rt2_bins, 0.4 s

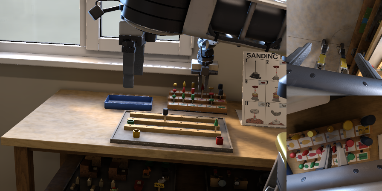R 237 -742 89, 1 -20 -98, -100 -5 0, 13. L 399 64 314, 0 0 -100, 0 -100 0, 110. Base. Camera 259 846 502, 14 -95 -28, -99 -16 4

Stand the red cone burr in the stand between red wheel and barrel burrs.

0 128 128 120 128 128 128 237 128 128 128 128 128 128 0 128 128 128
